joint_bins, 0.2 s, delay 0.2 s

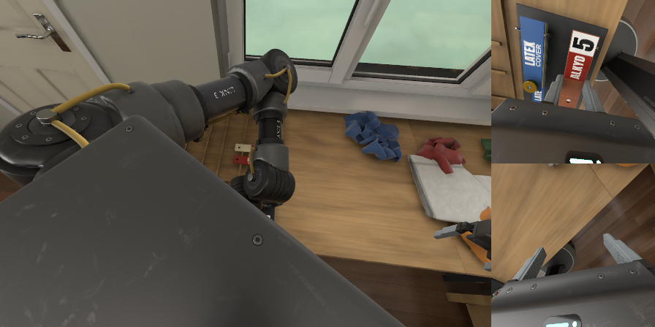R joints 91 45 -111 96 -70 -1 141, 517 -359 894, 0 0 -100, 0 -100 0, 110. L joints 77 3 -130 140 -72 -39 169, 229 148 817, 0 0 -100, -84 -55 0, 37. Torso joints 780. Head 40 60. Camera 102 40 1459, 38 32 -87, 64 -77 0

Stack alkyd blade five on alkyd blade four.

128 129 128 128 128 128 128 255 128 126 128 128 127 128 130 64 128 128 128
